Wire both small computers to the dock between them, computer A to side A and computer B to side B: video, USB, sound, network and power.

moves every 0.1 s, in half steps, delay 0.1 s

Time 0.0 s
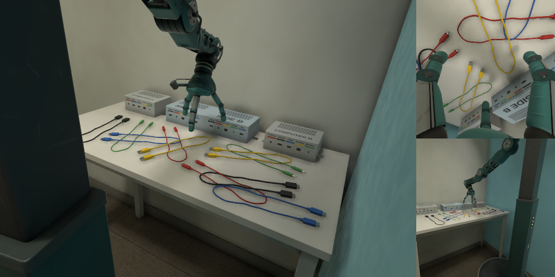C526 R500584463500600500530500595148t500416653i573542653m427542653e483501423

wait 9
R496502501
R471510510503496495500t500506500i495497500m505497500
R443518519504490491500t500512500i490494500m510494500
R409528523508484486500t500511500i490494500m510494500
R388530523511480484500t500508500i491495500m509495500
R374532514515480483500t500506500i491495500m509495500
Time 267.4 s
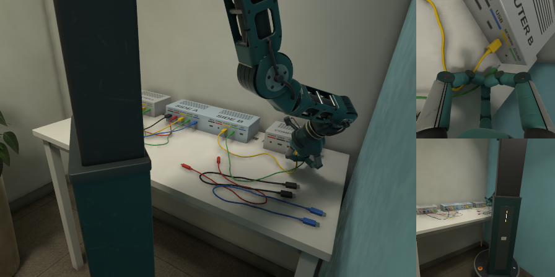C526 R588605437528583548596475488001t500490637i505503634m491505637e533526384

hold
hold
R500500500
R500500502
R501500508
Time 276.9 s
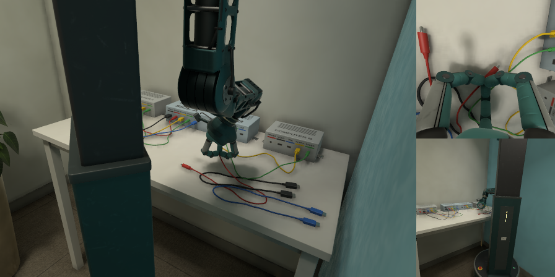C526 R517605440501593538589481542001t500490635i506503633m491505636e503531369

R500494500
hold
hold
hold
R519480505500502500500
R540464509502506500500
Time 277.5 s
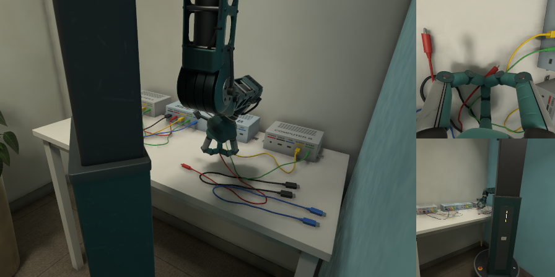C526 R517603440501593538589482542001t500490636i506503633m491505636e503531368

R570462515508518500500
R591476517512528500500
R606490521516538499500
R608502522518544499500i496498498m508495495
R603514527518546497500t500506496i495497497m509495493
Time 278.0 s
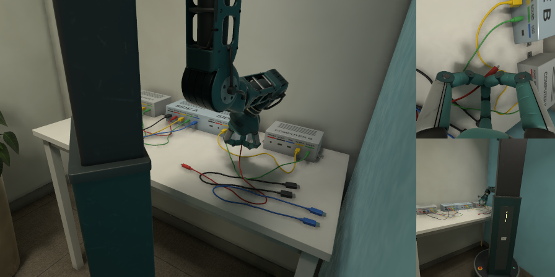C526 R538597444510589545596479520001t500490636i506503633m491505636e505531373

R594526533517542495500t500507495i494497496m510494492
R571538540513534495500t500508495i493496496m511494492
R545544544509526496500
R524532542
R514516532502504498500i493496495
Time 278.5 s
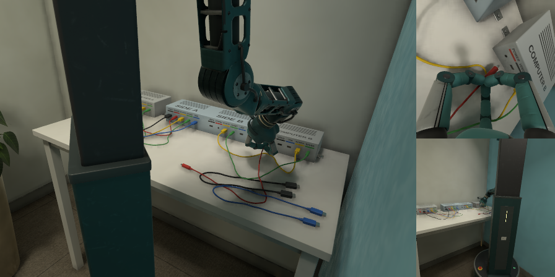C526 R558605454528582550596476487001t500490636i505503634m492505637e513531380

R507504517t500508494
R503500506t500506496i496498497m508495494
hold
hold
R503500504
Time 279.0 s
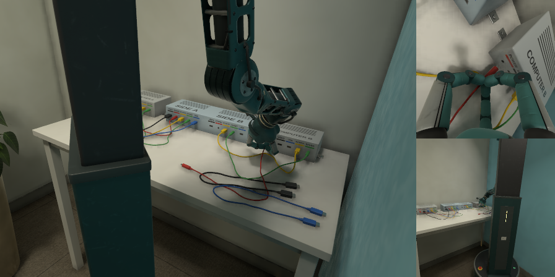C526 R559606457528582550596475487001t500490637i505503634m492505637e516530383

R506500509
R507500513
R506500511
R506500509
R505500507
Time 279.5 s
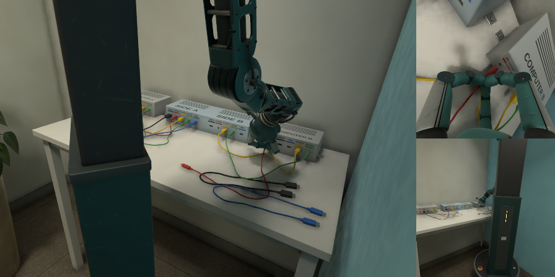C526 R561606459528582550596475487001t500490637i505503634m492505637e517530385

R506498509
R506498511
Ri495497497m509495493
Rt500507495i494497496m510494492
Rt500508494i493496495m511494491
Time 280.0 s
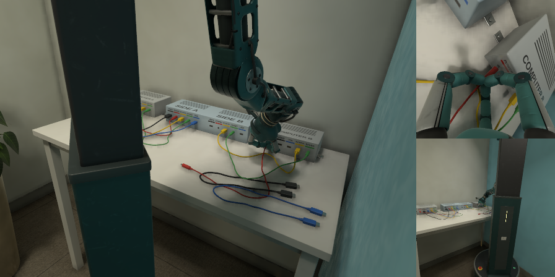C526 R561606460528582549596475487001t500490637i505503634m491505637e519529386

Rm512493491
R506498509t500510493i491495493m514492489
R508498513t500515489i485491487m519489482
R514498518t500516487i484491485m521488480
R514498522
R517496523502502500500i484491485
R519494527
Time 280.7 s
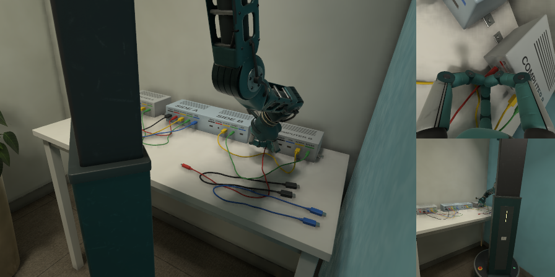C526 R562606461528583549596475487000t500490637i505503634m491505637e520529388

R519496527
R519494527
R517494525
R511496516
R505498505
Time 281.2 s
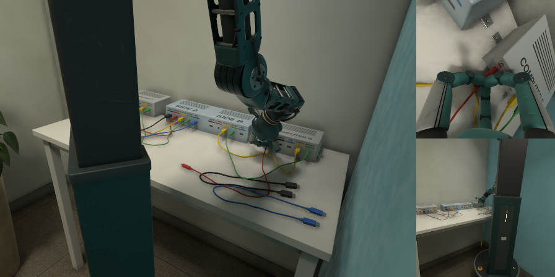C526 R562606462527583549596476486000t500490636i505503633m491505637e521528389

R500498498
R497498494
hold
Rt500513490i487493489m518490484
Rt500514489i487492488
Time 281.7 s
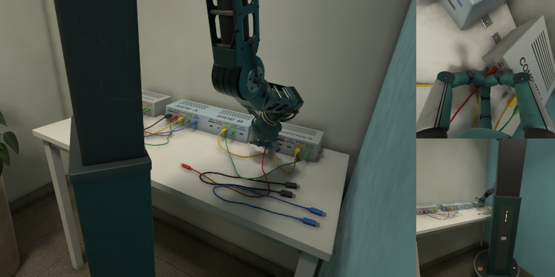C526 R562605462529582550596475486000t500490637i505503634m492505637e519529387

Rt500515488i485491486m520489481
Rt500516487i484491485m520488480
Rt500511491i490494490m515491486
Rt500500496i501501498m503498494
Rt500493500i509505502m494503499
Rt500492500i510506503m493504500
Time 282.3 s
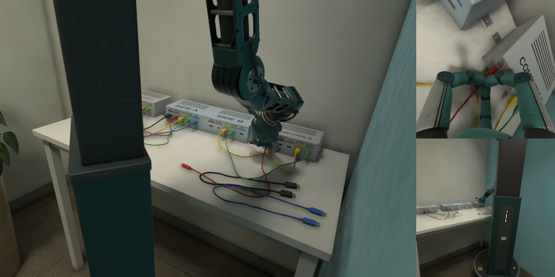C526 R562606462529582550596475486001t500489636i506503633m491505636e519529387

Rt500493501m493504501
Rt500497500i504502501
Rm499501500
R500500498t500501500
R497498493
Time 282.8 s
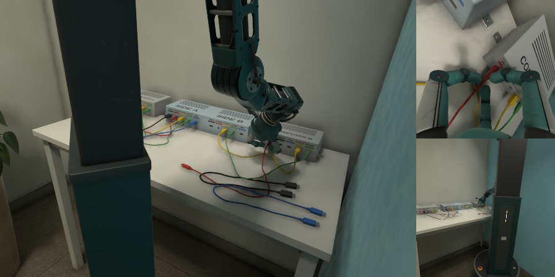C526 R562605461528582550596475486019t500482636i515509636m485509636e519529387

R491490485t500499500i501501500m499501500
R486474478
R480462471500498500500
R466462470498496500500
R447468469498488500500
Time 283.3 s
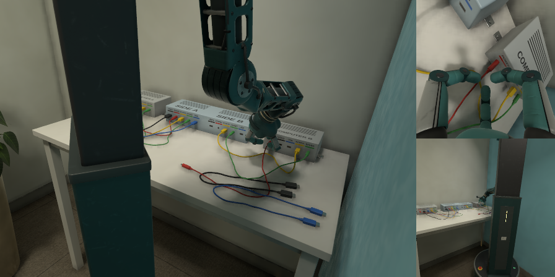C526 R558600456528582550596475487021t500481636i516509636m484510636e515530382

R424478465496466501500
R407486459492444501500
R404494457490432502500
R411498458488430500500
R416500463488428500500
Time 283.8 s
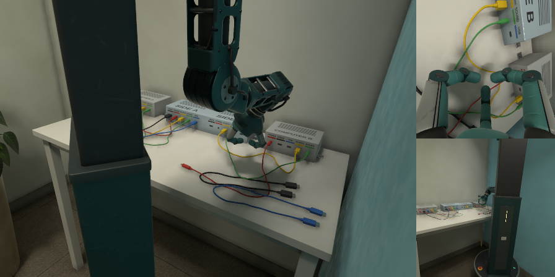C526 R537595446507585552593476527021t500481636i516509636m483510636e506531373

R418500465489428498500
R416500463495428493500
R411502462500428488500
R405506459501430486500
R405510459498432488500
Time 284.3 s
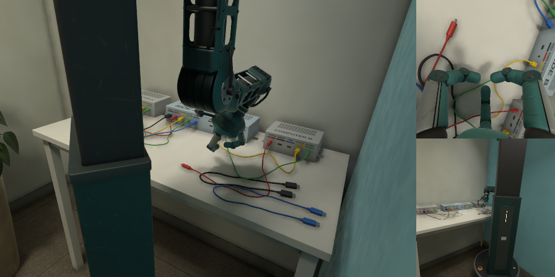C526 R514596437482589543557474578021t500481636i516509636m483510636e503531369

R413518461493440493500
R427526469487450496500
R447528479486468501500
R468524490488486502500
R485514495492496501500
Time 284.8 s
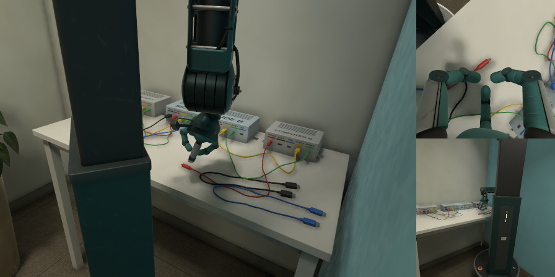C526 R495601428471592525518479596021t500481636i516509636m483510636e504531366

hold
R500500498
hold
R500504500
R498522502
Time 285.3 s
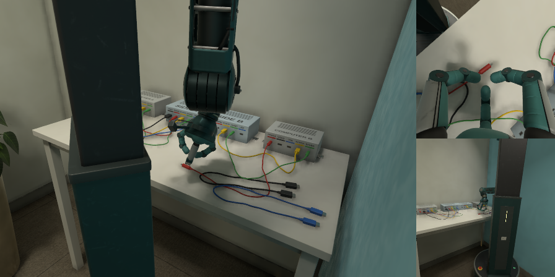C526 R494603427471593523517481597021t500481636i516509636m483510636e505531368

R498540502500500502500
R498546502500498502500
R500542500
R500530500
R500518500t500503500i498499500m502499500
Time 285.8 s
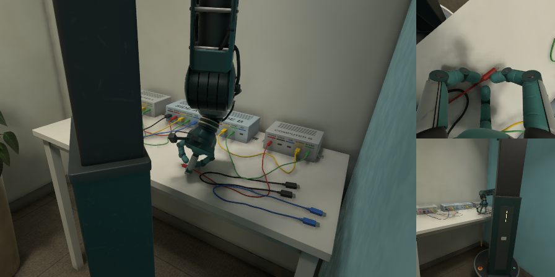C526 R493612428470592523516481597021t500481636i516509636m483510636e505531371

R500510500t500501499i499499499m501499499
R500508500t500503498i495497497m504497497
Rt500505497i492495496m508496495
Rt500507496i490494495m509495494
R502504498i493496497m507496496
